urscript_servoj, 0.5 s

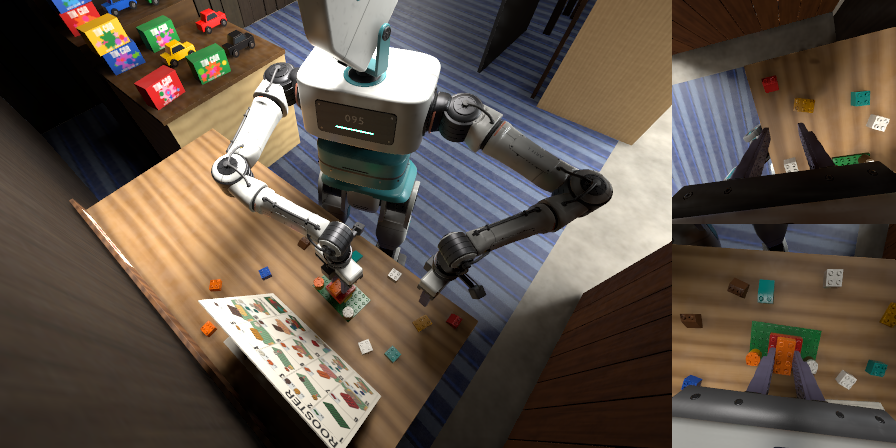R joints 82 3 -93 83 82 -85 -73, 428 51 77, 0 0 -100, 45 89 0, 30. L joints 74 69 -85 120 80 -84 115, 378 300 83, 0 0 -100, 89 -46 0, 51. Torso joints 385. Base. Camera 749 195 938, -50 -22 -84, -34 94 -4
servoj([1.4246, 0.0582, -1.6281, 1.4412, 1.4381, -1.4883, -1.2786]) # right
rq_move(194) # right
servoj([1.2882, 1.1961, -1.4825, 2.0950, 1.3937, -1.4680, 2.0010]) # left
rq_move(153) # left
set_torso([0.385])
set_base([0.000, 0.000, 0.0000])

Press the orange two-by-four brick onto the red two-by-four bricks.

servoj([1.3947, 0.0623, -1.6655, 1.4216, 1.4179, -1.4428, -1.2937]) # right
rq_move(252) # right
servoj([1.2895, 1.1912, -1.4820, 2.0864, 1.3972, -1.4704, 1.9968]) # left
set_torso([0.384])
set_base([0.000, 0.000, 0.0003])
